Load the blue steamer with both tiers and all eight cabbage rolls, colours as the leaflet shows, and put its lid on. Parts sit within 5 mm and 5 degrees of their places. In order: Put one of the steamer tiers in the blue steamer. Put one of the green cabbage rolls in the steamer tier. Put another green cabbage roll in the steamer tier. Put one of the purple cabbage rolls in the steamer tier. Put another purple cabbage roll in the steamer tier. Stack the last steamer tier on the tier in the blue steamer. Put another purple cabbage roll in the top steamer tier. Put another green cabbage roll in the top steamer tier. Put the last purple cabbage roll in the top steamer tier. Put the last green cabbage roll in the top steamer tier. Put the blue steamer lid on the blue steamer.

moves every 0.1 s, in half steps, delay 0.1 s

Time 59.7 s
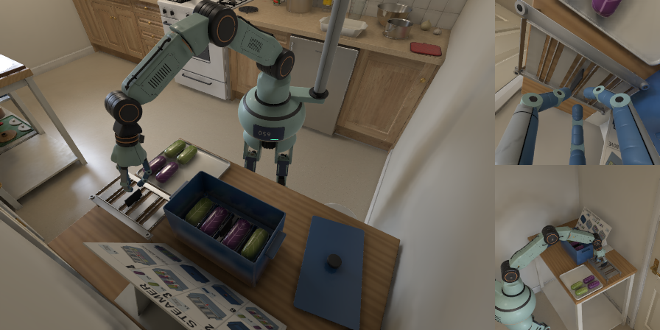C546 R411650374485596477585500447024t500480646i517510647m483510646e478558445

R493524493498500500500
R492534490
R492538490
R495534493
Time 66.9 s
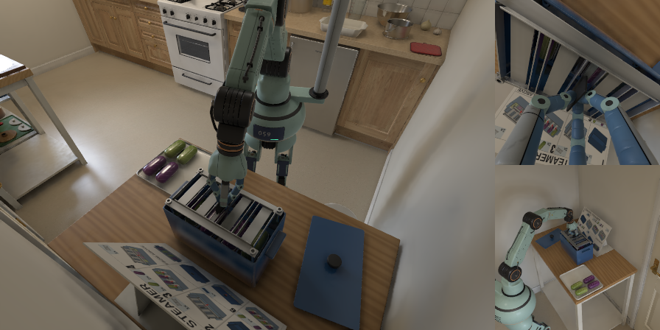C546 R486631344487596476585499447000t500490646i505504645m496504646e515544439

R500550502
R502546502
R502536502
R502524502
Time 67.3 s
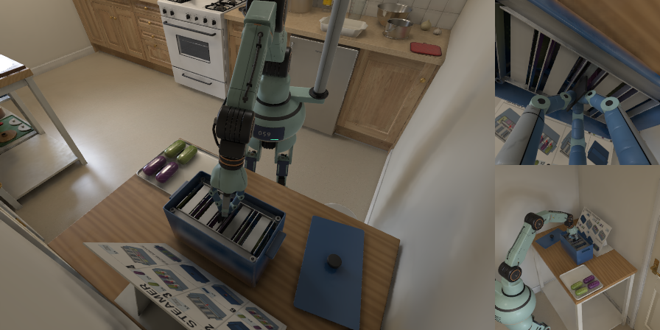C546 R486642344487596476585499447000t500490646i505504645m496504646e514547436

R500518502
R500514502
R500508500
hold
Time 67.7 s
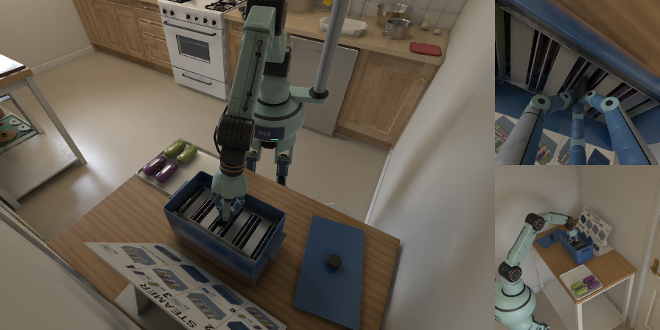C546 R486647345487596476585499447000t500490646i505504645m496504646e514549435

hold
R500502500t500516490i480488485m520488484
Rt500501500i499500500m501500500
Rt500498500i502501500m498501500
Rt500496500i503502500m497502500
R500502500t500494499i506503499m493503499
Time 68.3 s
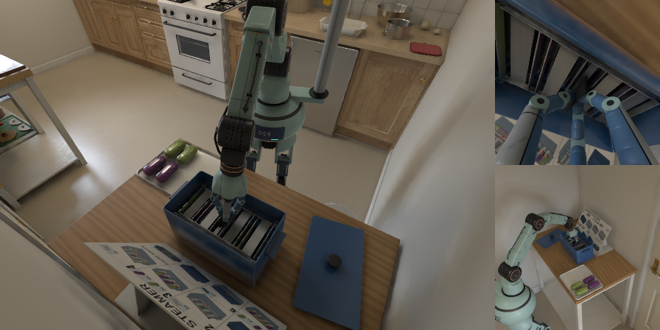C546 R486647345486596476585499447004t500488646i507505646m493505647e514549435

Rt500493500i506503501m493503500
Rt500496500i506502501m493503500
Rt500500501
hold
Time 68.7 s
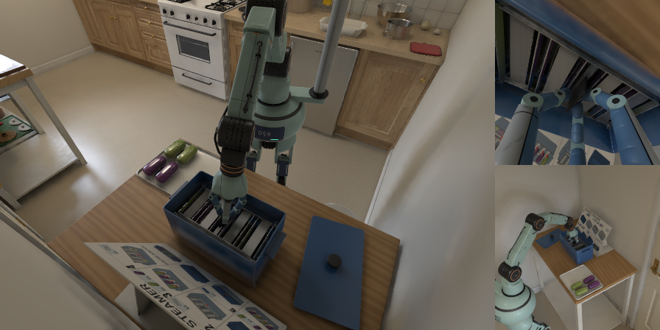C546 R486648345486596476585499447017t500481646i513508646m486508646e514549435

Rm499500500
Ri501500500
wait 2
R500480500
R498458500t500494500i506503500m495503500
